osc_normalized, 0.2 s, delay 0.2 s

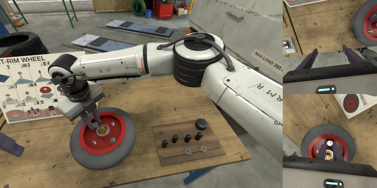R 437 128 920, 0 0 -100, 71 -71 0, 22. L 329 360 1003, 0 0 -100, 1 -100 0, 104. Base. Camera 149 -13 1363, 68 -11 -72, -16 -99 0

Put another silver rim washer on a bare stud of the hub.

[-0.001, 0.001, -0.033, 0.000, 0.000, 0.000, 0.82, 0.000, 0.000, 0.000, 0.000, 0.000, 0.000, -0.63, 0.000, 0.000, 0.000]
